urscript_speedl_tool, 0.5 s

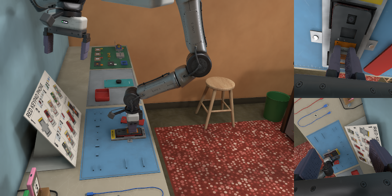R -230 254 746, -14 98 -14, -99 -13 9, 94. L -56 738 1053, 0 100 0, -14 0 99, 13. Base. Camera 771, 1 48 88, 100 -2 0

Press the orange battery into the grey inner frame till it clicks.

speedl(in_tool([0.000, 0.000, 0.000, 0.00, 0.00, 0.00]), a=5) # right
rq_move(0) # right
speedl(in_tool([0.000, 0.000, -0.018, 0.00, 0.00, 0.00]), a=5) # left
rq_move(219) # left
set_base([0.000, 0.000, 0.000])
